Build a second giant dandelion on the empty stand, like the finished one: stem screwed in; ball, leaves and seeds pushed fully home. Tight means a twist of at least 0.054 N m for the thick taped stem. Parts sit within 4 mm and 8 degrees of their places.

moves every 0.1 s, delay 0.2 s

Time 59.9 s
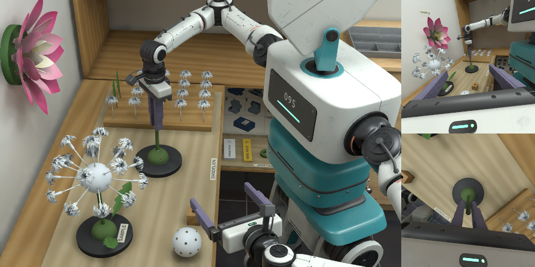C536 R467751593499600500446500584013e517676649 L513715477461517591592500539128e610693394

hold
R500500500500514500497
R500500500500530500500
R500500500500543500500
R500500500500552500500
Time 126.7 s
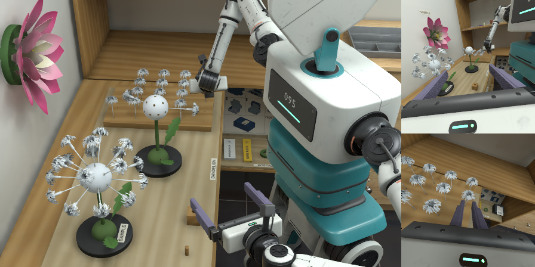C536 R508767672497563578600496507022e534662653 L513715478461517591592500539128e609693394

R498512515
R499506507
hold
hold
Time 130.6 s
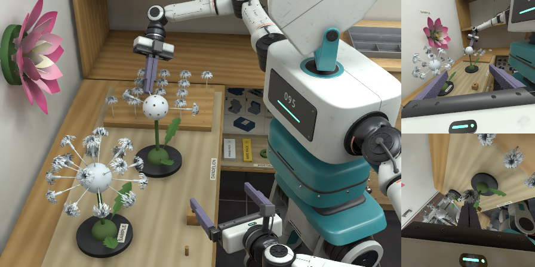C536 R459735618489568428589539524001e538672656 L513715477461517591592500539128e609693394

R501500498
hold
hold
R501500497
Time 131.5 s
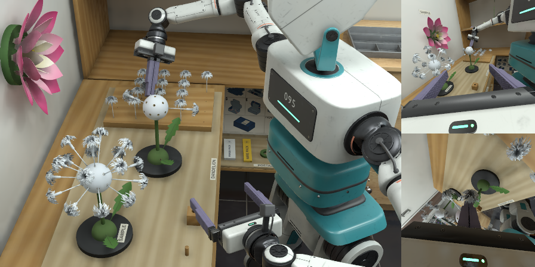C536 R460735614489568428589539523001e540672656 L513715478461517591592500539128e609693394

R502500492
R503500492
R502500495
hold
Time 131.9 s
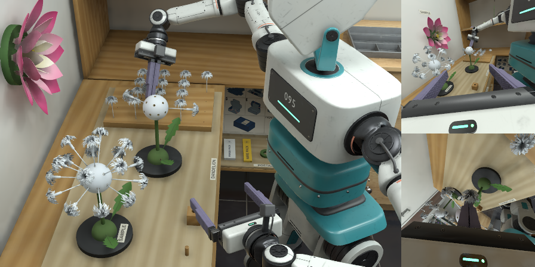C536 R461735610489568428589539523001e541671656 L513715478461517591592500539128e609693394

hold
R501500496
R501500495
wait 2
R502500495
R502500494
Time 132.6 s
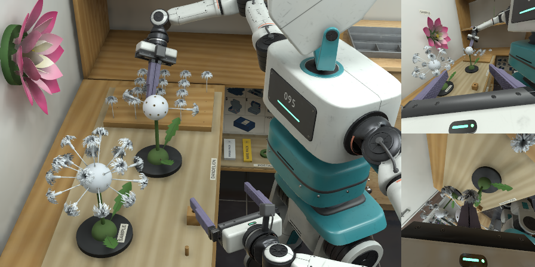C536 R461735610489569428589539523001e542671656 L513715478462517591592500539128e609693394

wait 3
R502501493
hold
hold
R502501493
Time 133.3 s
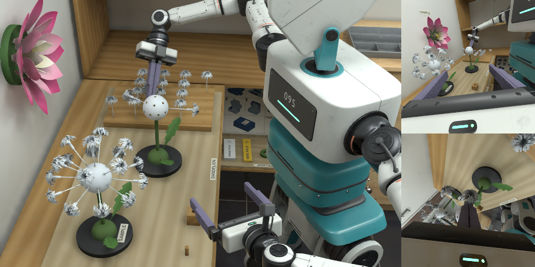C536 R461735610488569428589539523001e542671656 L513715478462517591592500539128e609693394

R502501492
hold
hold
R502501492
hold
R502501491
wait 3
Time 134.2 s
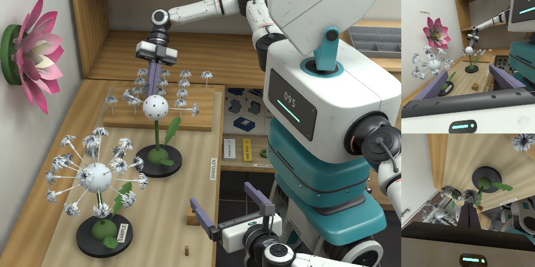C536 R461735609488569429589539523001e542671656 L513715478461517591592500539128e609693394

R503502492
R503502491
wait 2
R502501494
R501501497
R501502497
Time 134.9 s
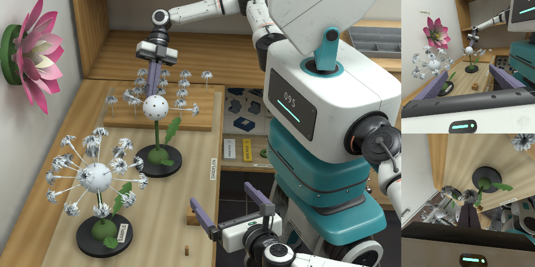C536 R461735609488569429589539523001e543671656 L513715478461517591592500539128e609693394

R500502497
R500501497
R500500497
R500501497
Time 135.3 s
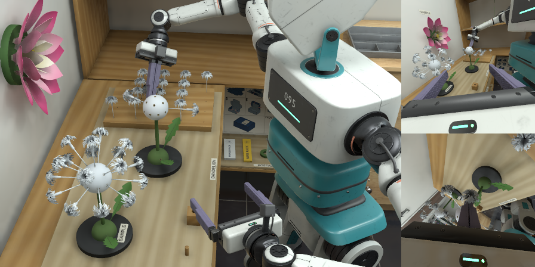C536 R461735609489569428589539523001e542671656 L513715478461517591592500539128e610693394

R501502498
hold
R500501499
hold
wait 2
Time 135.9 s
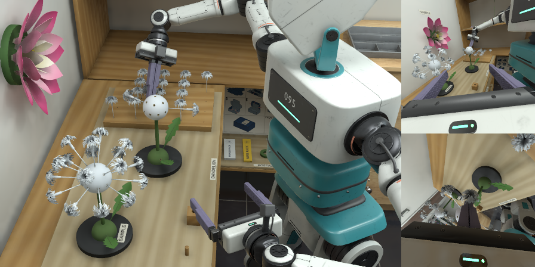C536 R461735609489569428589539523001e542671656 L513715478461517591592500539128e609693394

R500501499500500500513
hold
hold
hold
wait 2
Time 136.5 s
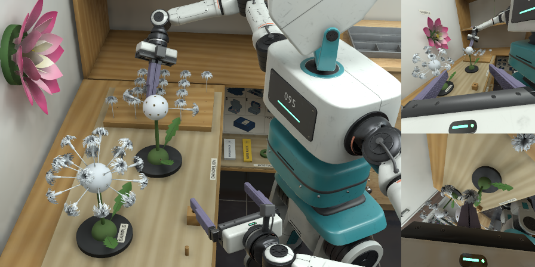C536 R461735609489569428589539524007e542671656 L513715478461517591592500539128e609693394

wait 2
R501494506
R502488512500500499500
R506483518501500498500
R512483520504501496500
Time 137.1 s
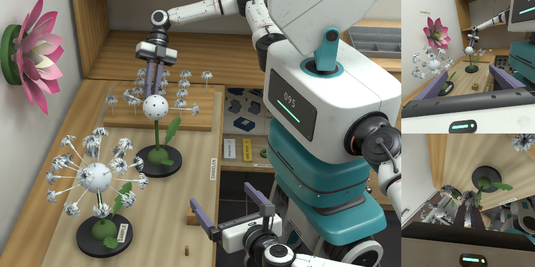C536 R461735609489569428589539524014e542671656 L513715478461517591592500539128e609693394

R524495515511503489500e513494501
R536509509518505482500
R543523510525507479500
R547532517529508478503
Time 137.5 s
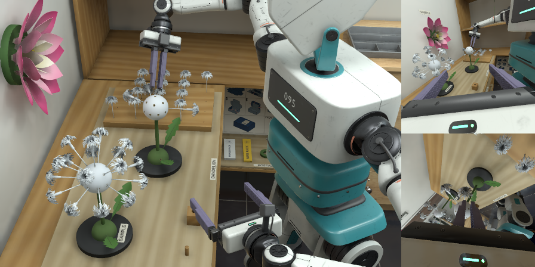C536 R468729617494575434593529524014e546669656 L513715478461517591592500539128e609693394

R546535529530508480500
R543533542531507483505
R538530552531506487500
R532526557530505491506
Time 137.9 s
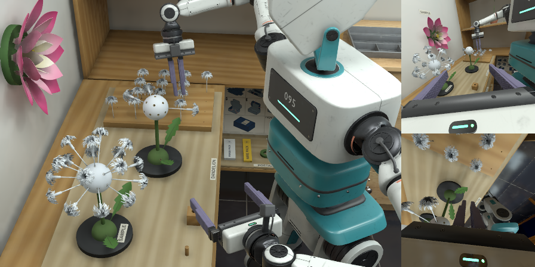C536 R487742625515594469598490516014e550661655 L513715477461517591592500539128e609693394

R526524560529504494500
R522522563529503496500
R517520565529501500500
R513518565530499504504e492498498
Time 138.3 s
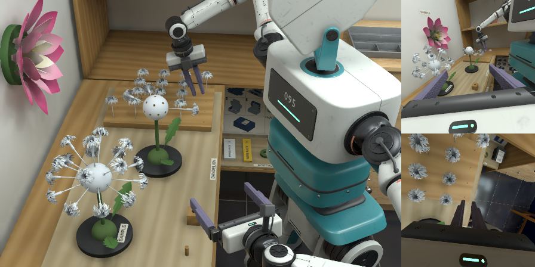C536 R502754649529595511596471498020e548654654 L513715478461517591592500539128e609693394

R508518561530496509500e492502499
R503518553528494512500e489505500
R501517538522493514500e487507500
R499519525516492513500e489510502
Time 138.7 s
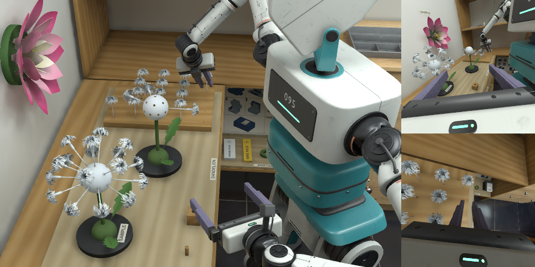C536 R508762677524582552597480487024e544653653 L513715478461517591592500539128e610693394

R499523522508495509500
R500525524503498504500
R501521521
R500514514
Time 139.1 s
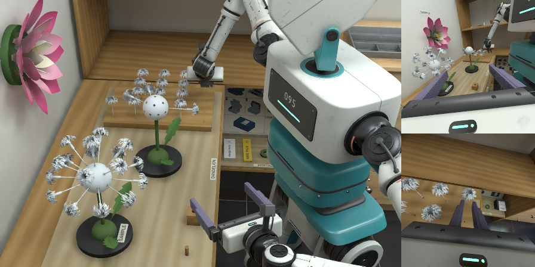C536 R509771691505570572600499494024e539657653 L513715477461517591592500539128e610693394

R500507507
hold
hold
hold
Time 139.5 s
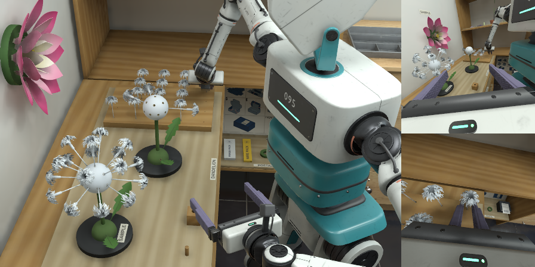C536 R509778698504569572600500494024e535662653 L513715478461517591592500539128e609693394

R500500500500500500476
hold
hold
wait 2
R500500500
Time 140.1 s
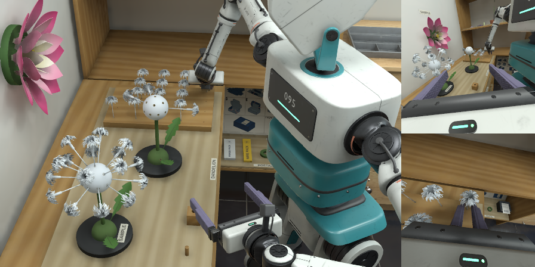C536 R509778698504569572600500494009e535662653 L513715478461517591592500539128e609693394

hold
hold
R500493500
R500484500
R501474500
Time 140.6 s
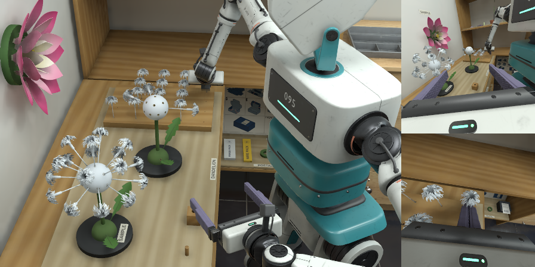C536 R509777698504569572600500494001e535662653 L513715478461517591592500539128e609693394

R502468499499501500500
R509469493495506501500e528474496
R516476484489511502500e530474494
R515487470482515504500e527477493
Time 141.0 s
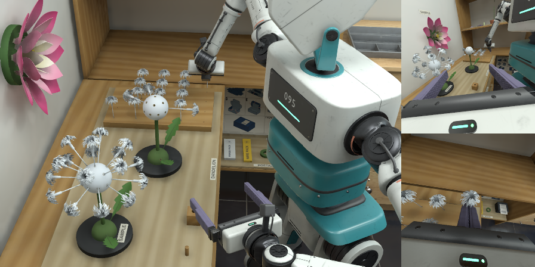C536 R510766697505570571600500492001e541654653 L513715478461517591592500539128e609693394

R509496457476516505500e525483493
R496499446471514506500e524490495
R484497438469511508500e525498498
R475493437469508510500e525506501
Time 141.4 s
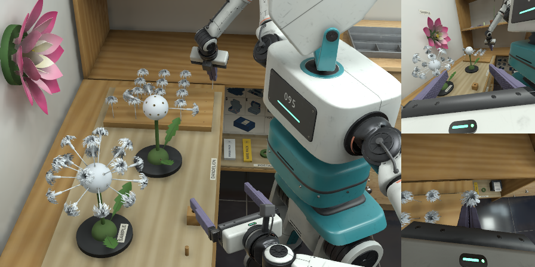C536 R515760683513588545596501471001e553644650 L513715478462517591592500539128e609693394

R469489438469505511500e523513503
R465485441470502512500e521520505
R462480443470500514500
R461475446470498516500
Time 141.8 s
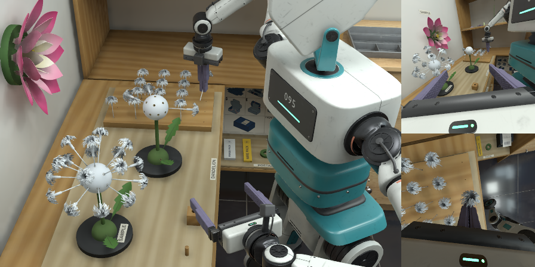C536 R505757659503600506592499461001e564646650 L513715478462517591592500539128e609693394

R461470450471497518500
R463466454471496520500
R466466458473496520500
R473476465481497515500
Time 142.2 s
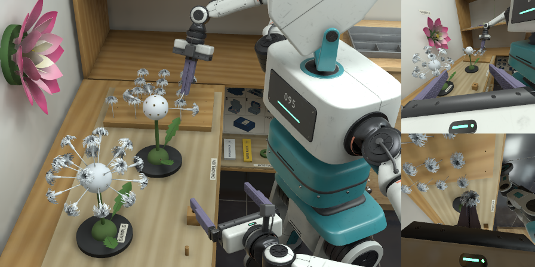C536 R488746635481591463593505463001e571658652 L513715478462517591592500539128e609693394

R481488471489498510500
R488496478494499505500
R494500485
R496501490
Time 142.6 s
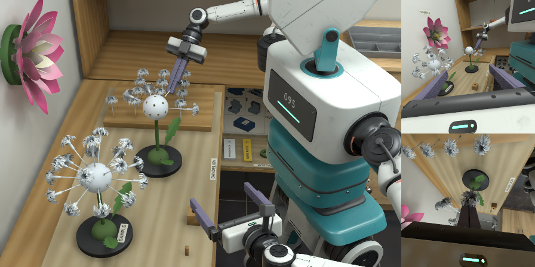C536 R476735618463569437592517465001e573671654 L513715478461517591592500539128e609693394

R497501492
hold
R500500499
hold
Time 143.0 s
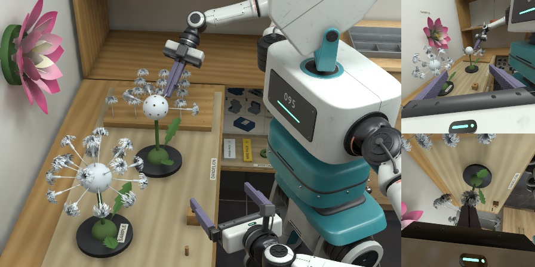C536 R474736614463568436592517465001e572672654 L513715478461517591592500539128e609693394

hold
R499500497
R498499494
R498499494
R498499494
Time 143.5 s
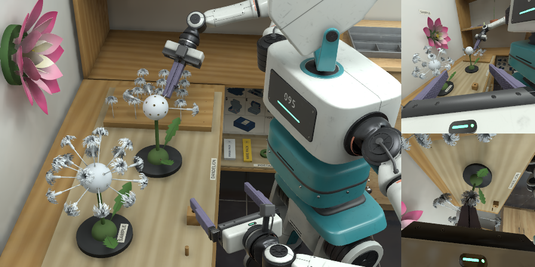C536 R474736614463568436592517465001e571672654 L513715478461517591592500539128e609693394

R498500493
R497501492
R497500492
R497500492
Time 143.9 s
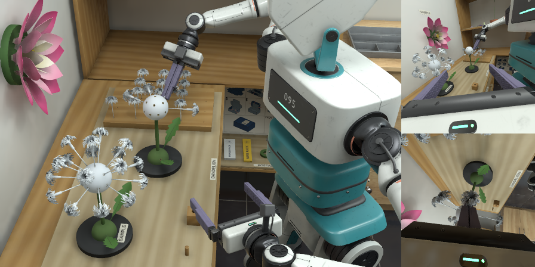C536 R473735610463568436592517465001e570671655 L513715478461517591592500539128e609693394

R498500495
hold
hold
R500500500501500500513
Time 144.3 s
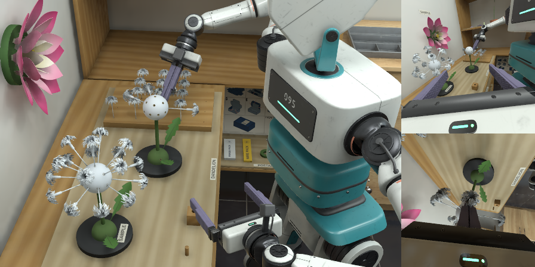C536 R472735608463568436592517465001e569671655 L513715478461517591592500539128e609693394

hold
hold
R500500500
hold
hold
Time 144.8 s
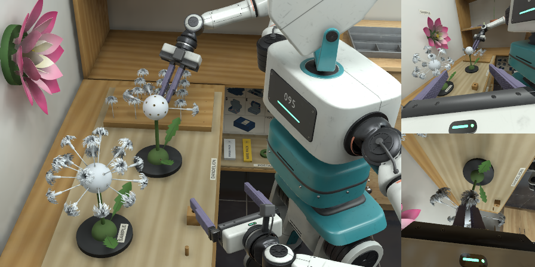C536 R472735608463568437592517465014e569671655 L513715478461517591592500539128e609693394

R503495505
R506488511500500499500
R511482514502499498500
R515479514505498496500
R522481509513496489500
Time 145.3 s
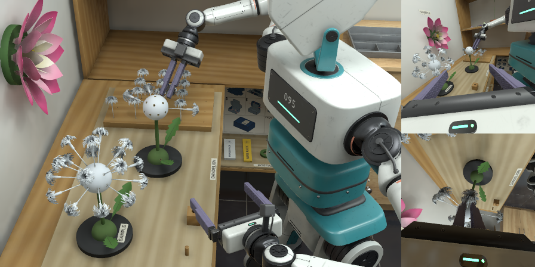C536 R474732611464569437592516465014e571670654 L513715478461517591592500539128e609693394

R528485503521494483500
R530492503527493480500
R531498509529492479500
R532502519529492479500
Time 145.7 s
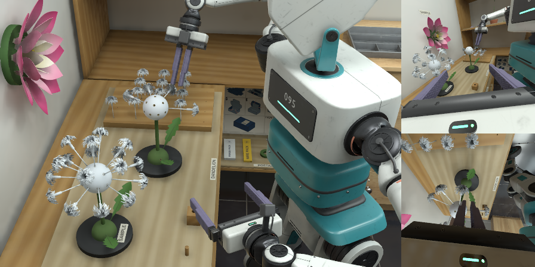C536 R484724614482587455596506474014e571659652 L513715478461517591592500539128e609693394

R531503528530491480503e469471492
R529503537531490482500
R527503545532490484500
R523505552532489486500
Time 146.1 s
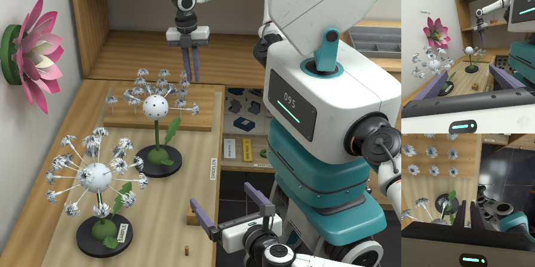C536 R498725624515599499598485484014e559644650 L513715478461517591592500539128e609693394

R518507557532488488504
R512511560533486490500
R507515561532483493500
R501520558530481496500
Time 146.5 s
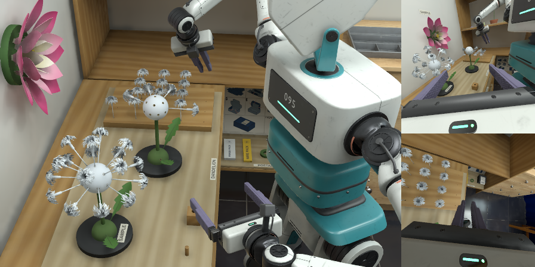C536 R507727644529586542596473489018e548637646 L513715478461517591592500539128e610693394

R496526554527480498500
R491533547524480501503
R489538541521479503504
R488545533517476505500
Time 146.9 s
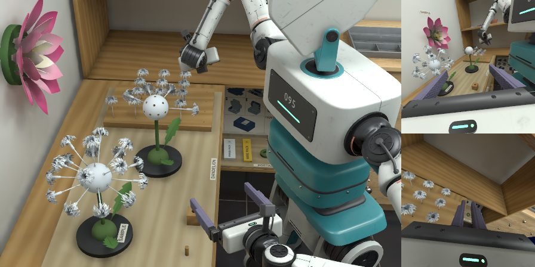C536 R507737672515551585594467503021e532640644 L513715477461517591592500539128e610693394

R488550525514474508500
R489554514510472511500
R489554501506470514500
R489543485500471515503
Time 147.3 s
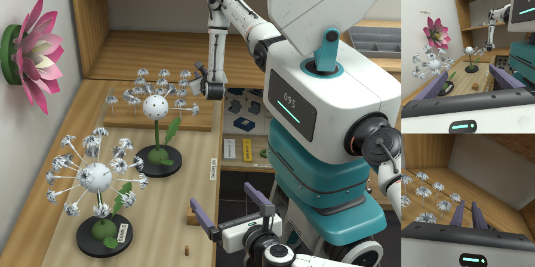C536 R502754684484529594593471525022e520664649 L513715477461517591592500539128e610693394

R489528473495474515500
R485511475494480513500
R481501484495487509500
R478500501497493504500
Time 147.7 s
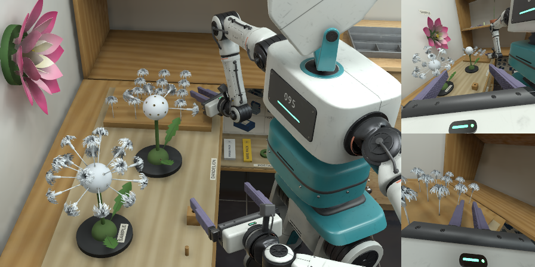C536 R497772678438518577577493564025e523690650 L513715478461517591592500539128e610693394

R478503515
R481504518
R486503514
R493501507
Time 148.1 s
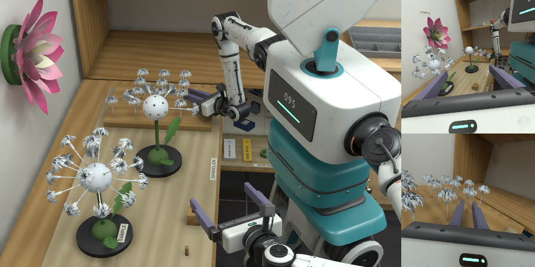C536 R487773680430516570571500571025e523690650 L513715478461517591592500539128e609693394

R498500502
hold
hold
R500500500500500500475
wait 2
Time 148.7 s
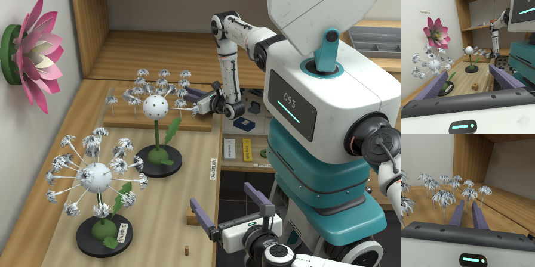C536 R484773683430516570571499571025e523689650 L513715478461517591592500539128e609693394

hold
hold
hold
hold
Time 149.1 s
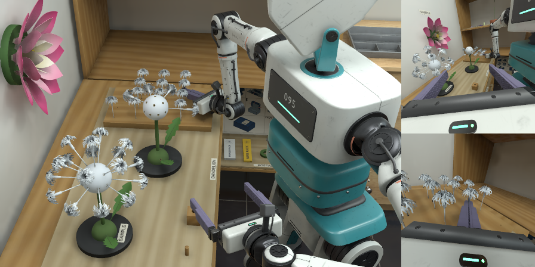C536 R484773683430516570571500571001e523689650 L513715478461517591592500539128e609693394

hold
R500493500
R500483500
R500472501499500500500
R499462502499500499500
R495453508497499496500
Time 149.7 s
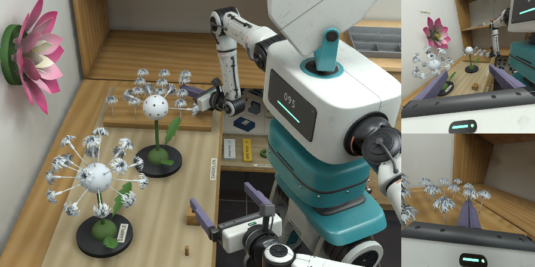C536 R484770682430516570571500571001e522686650 L513715478461517591592500539128e609693394

R490448513494497493500e492421485
R482451516490496490500
R475460515488495487500
R468473509487493485500
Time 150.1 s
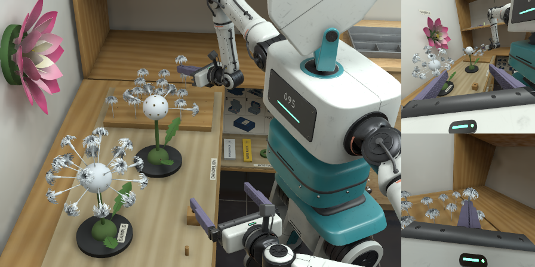C536 R481748687430527566569500573001e518660647 L513715478461517591592500539128e609693394

R462486501486492484500
R458497491486491483500
R456506481486491482500
R458512471486491482500
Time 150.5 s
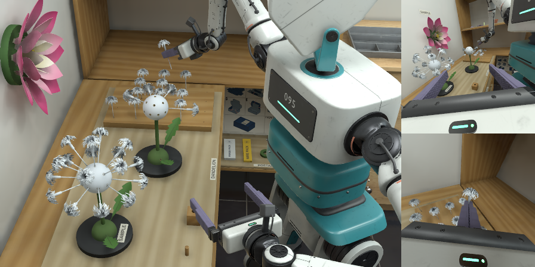C536 R466738689433554550560501580001e519632633 L513715478461517591592500539128e609693394

R460515463486490483500
R464516456487489483500
R468515450488489483500
R473513444489489483500
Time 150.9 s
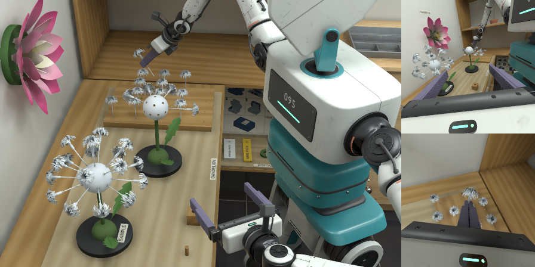C536 R447742675445579527548504587001e522629632 L513715477461517591592500539128e609693394

R476511440489488483500
R481508438489488483500
R485504436489488483500
R489498434490488484500
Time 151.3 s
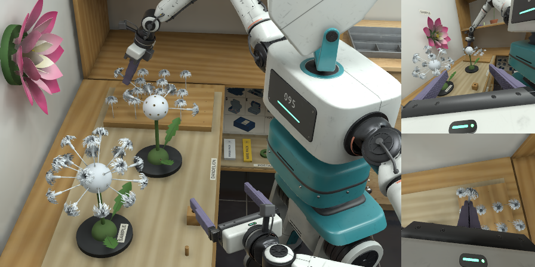C536 R435747651464593505534508594001e519638638 L513715477461517591592500539128e610693394

R492493434490488484500
R496487436491488484500
R500483437491488484500
R505479439492488485500
